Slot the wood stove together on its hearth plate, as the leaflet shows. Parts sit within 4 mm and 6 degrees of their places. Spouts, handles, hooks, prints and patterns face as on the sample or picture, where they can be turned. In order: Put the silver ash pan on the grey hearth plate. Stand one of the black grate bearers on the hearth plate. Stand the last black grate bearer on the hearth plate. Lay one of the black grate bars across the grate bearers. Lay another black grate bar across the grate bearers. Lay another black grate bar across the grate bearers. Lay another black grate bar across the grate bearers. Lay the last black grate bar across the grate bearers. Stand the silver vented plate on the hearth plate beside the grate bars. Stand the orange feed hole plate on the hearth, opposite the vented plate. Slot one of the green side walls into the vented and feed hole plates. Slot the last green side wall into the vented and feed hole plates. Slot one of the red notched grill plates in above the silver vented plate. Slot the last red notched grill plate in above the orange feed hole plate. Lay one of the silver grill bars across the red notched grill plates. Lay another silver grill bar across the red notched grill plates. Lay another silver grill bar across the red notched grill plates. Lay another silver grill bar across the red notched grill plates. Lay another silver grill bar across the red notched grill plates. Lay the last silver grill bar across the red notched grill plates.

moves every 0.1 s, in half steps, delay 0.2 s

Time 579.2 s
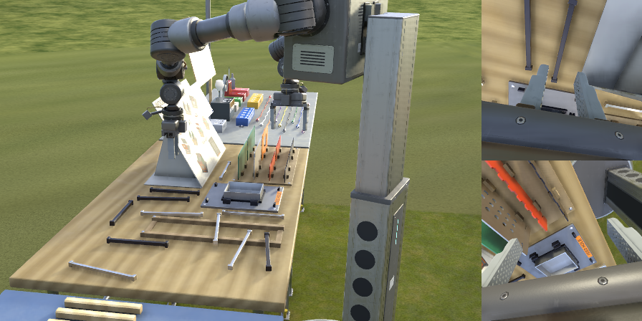C518 R546634755499599483591494460110e567543821 L447648714500600500515500599035e452547662

R502494528516476501500e459466484
R501494524514480501500e465472484
R501494522512484501500e471474488
R501496516508488500500e479480491
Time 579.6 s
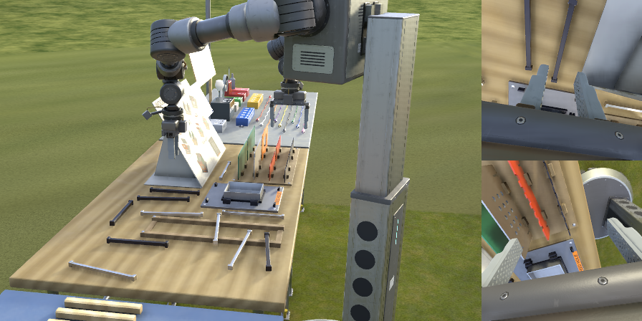C518 R547633761500600494597499478110e557535818 L447648714500600500515500599035e452547662

R501498512506492500500
hold
hold
hold
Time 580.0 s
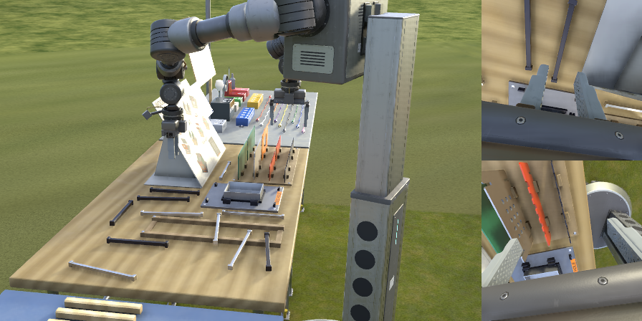C518 R547633764500600500599500485110e552531816 L447648714500600500515500599035e452547662

R500516498500500500487e508522506
R500534498500500500460e522552507
R502560500500502500460e536580508
R502576502500502500460e536584502
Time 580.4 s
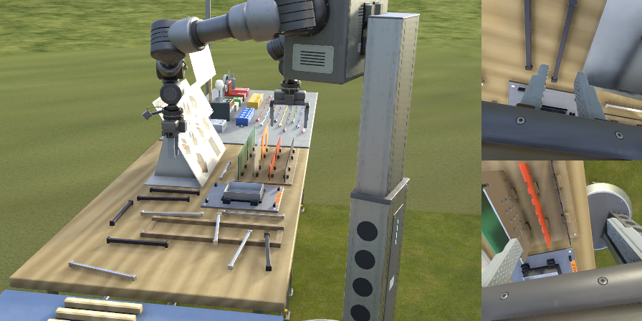C518 R547635763500600500599500485105e553533816 L448648714500600500515500599035e452547662

R502584502500500500460
R500580500500500500464
R502562498
R502542498
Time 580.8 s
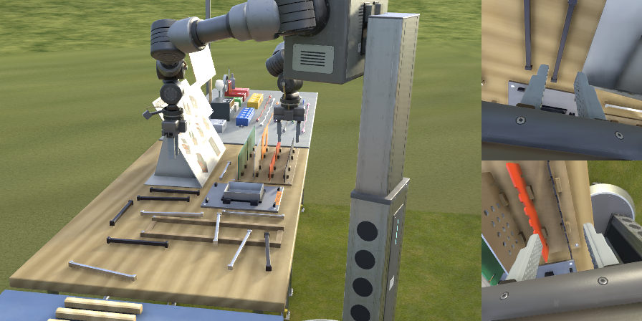C518 R547650764500600500599500485047e559548817 L448648714500600500515500599035e452547662

R500520500
hold
R500500500
hold
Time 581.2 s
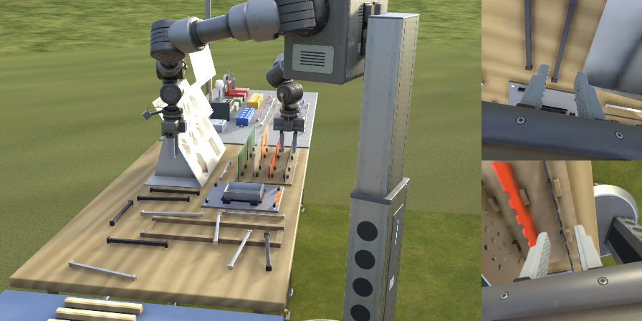C518 R547657764500600500599500485033e561555815 L447648714500600500515500599035e452547662

hold
R500514498500500500492
R502528498500500500487
R502544500
R502548500
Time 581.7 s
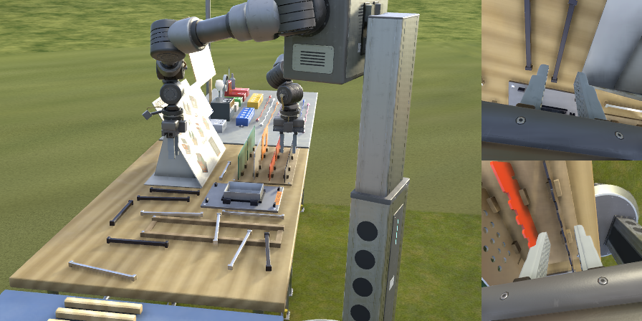C518 R547659763500600500599500485033e561556815 L448648714500600500515500599035e452547662

R500542500
R500530500
R500522500
R500518500
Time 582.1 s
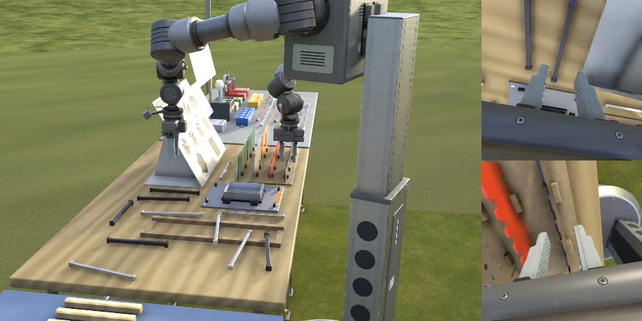C518 R547668763500600500599500485031e563562813 L448648714500600500515500599035e452547662

hold
hold
hold
R500500500500500500481
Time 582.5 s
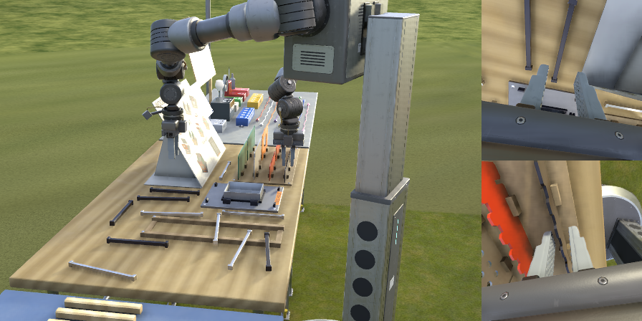C518 R547671763500600500599500485020e564565812 L448648714500600500515500599035e452547662

hold
hold
hold
hold
hold
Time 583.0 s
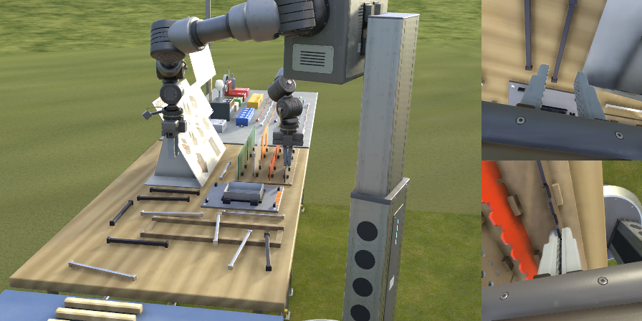C518 R547671763500600500599500485003e564564813 L447648714500600500515500599035e452547662

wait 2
R504480498
R504460494e484474505
R504444470500490498500
R505442442500476498500
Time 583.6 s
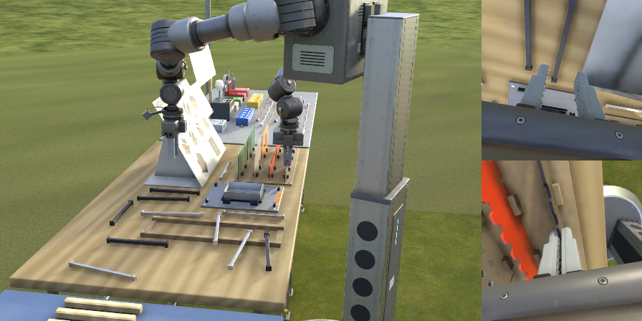C518 R547670763500600500599500485003e564564813 L447648714500600500515500599035e452547662

R500446418500464500500
R499454408500460500500
R497462406500460500500
R495464408500460500500e393502408
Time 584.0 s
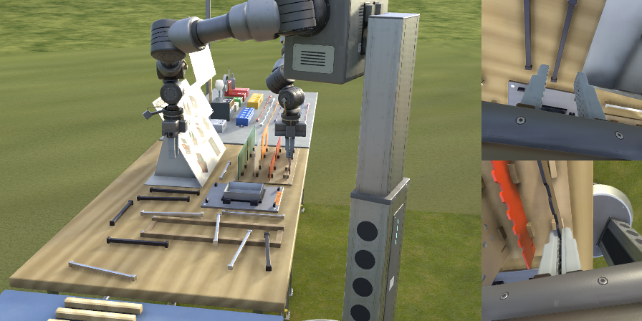C518 R548659754500600500600500499003e554560809 L448648714500600500515500599035e452547662

R491468412500458500500e399496401
R485472415500458500500
R479482417500460500500
R474492421500460500500
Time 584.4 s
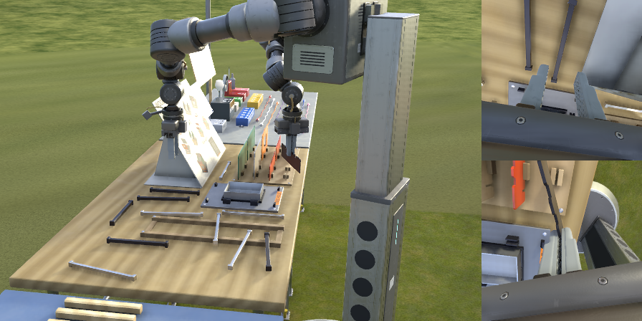C518 R547652736500600500596500527003e533561792 L447648714500600500515500599035e452547662

R468500424500458500500
R462504428498458500500
R456508432498460500500
R451510437500460500500
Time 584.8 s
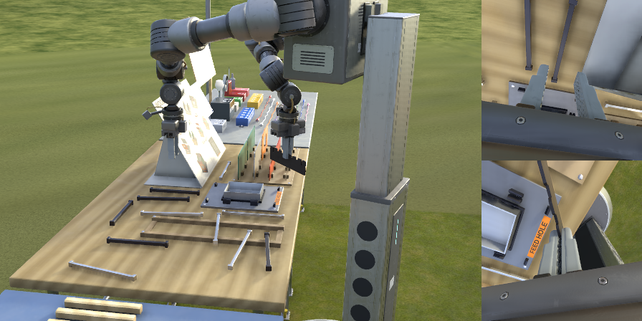C518 R542650719500600500584500554003e521562773 L447648714500600500515500599035e452547662

R445512439500460500500e475492439
R441512441500460500500
R437510443498460502500
R433510444498458502500
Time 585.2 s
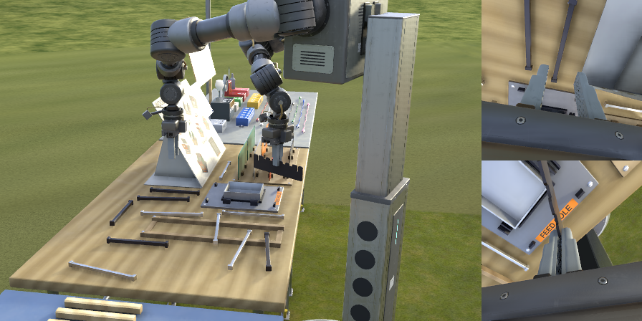C518 R532653706501600500565499576003e516562760 L448648714500600500515500599035e452547662

R429510448500460502500
R425514452500460502500e491500448
R426522458500462500500e500514456
R432530464500466500500e508528464
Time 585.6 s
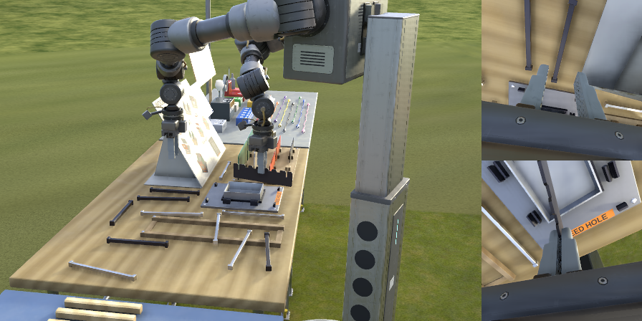C518 R519655695500600500541500591003e512560749 L448648714500600500515500599035e452547662

R449532475498474502500e510532469
R467530486500484502500e509524477
R484518495500492502500
hold
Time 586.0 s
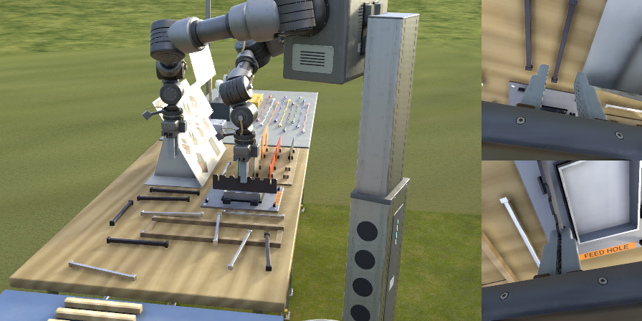C518 R506661687501600500519500598003e513564741 L447648714500600500515500599035e452547662

hold
hold
R500510500
R500520498e512524495
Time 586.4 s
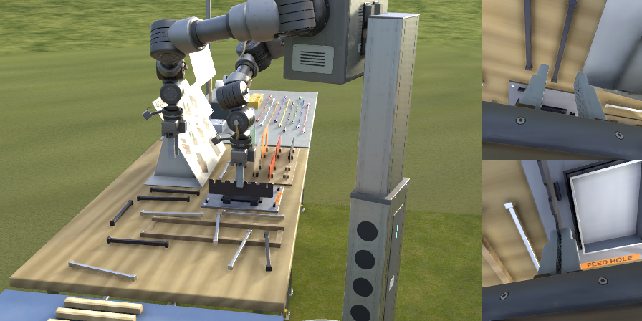C518 R503663686500600500515500599003e514566739 L448648714500600500515500599035e452547662

R502528498e516532495
R502528500e516530497
R502522500500500500500e514524499
R500516500e512520499
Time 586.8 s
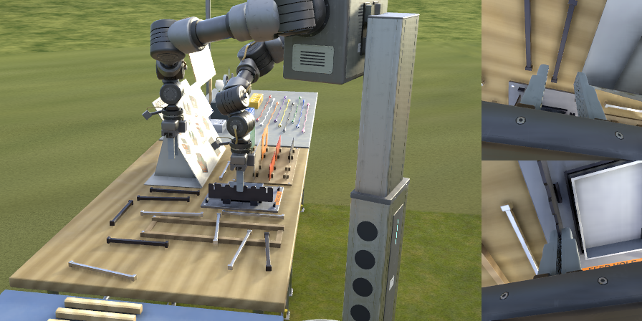C518 R503667686500600500515500599003e516569739 L447648714500600500515500599035e452547662

Re508514500
hold
hold
R502502500500500498515
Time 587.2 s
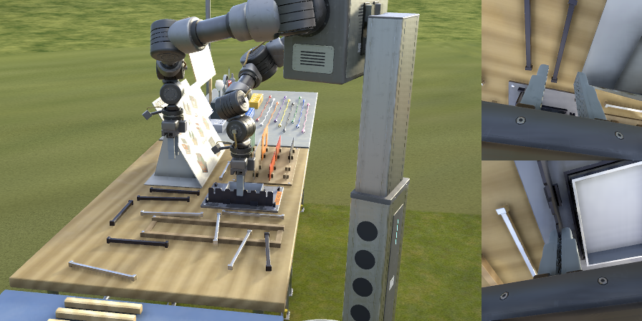C518 R503670686500600500515500599003e518574738 L448648714500600500515500599035e452547662

hold
hold
R500500500
hold
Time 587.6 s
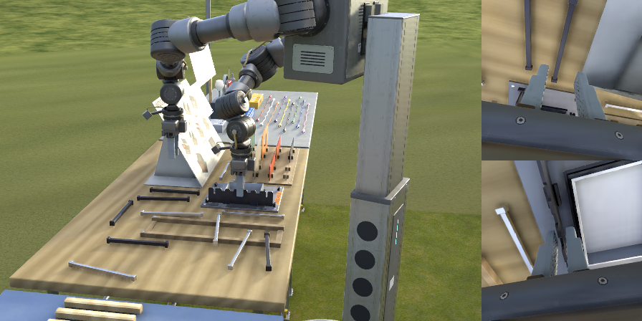C518 R503671686500600500515500599018e518574738 L448648714500600500515500599035e452547662

hold
hold
hold
R500482500
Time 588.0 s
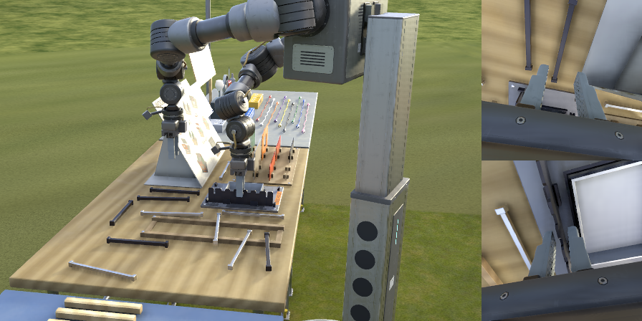C518 R503670686500600500515500599018e518574738 L448648714500600500515500599035e452547662

R500462502
R505444516500504500500
R514438533500512500500
R525448563500522500500e492466575
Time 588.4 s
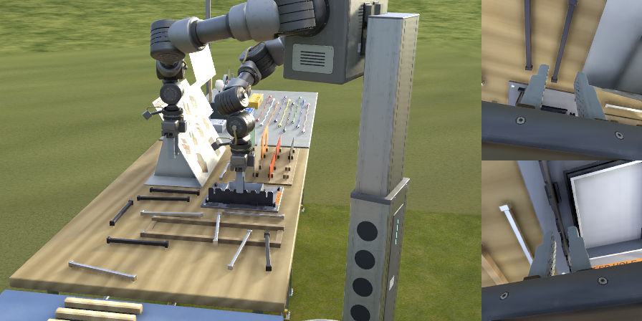C518 R503666686500600500515500599018e517572739 L447648714500600500515500599035e452547662

R535462586500528500503e497460592
R542472604500534500500e502450602
R544474608500536500504e514458605
R544476610500536498500e528468609
